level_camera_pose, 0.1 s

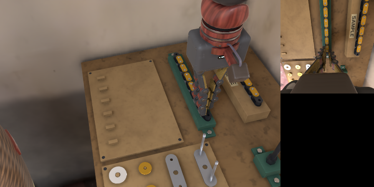R 112 460 361, 0 100 0, 97 0 23, 8. Base. Camera 1281, -4 76 65, 100 6 0
R528615340500600500597500523008 B500500500

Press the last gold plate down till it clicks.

R528615338499600500597501523032
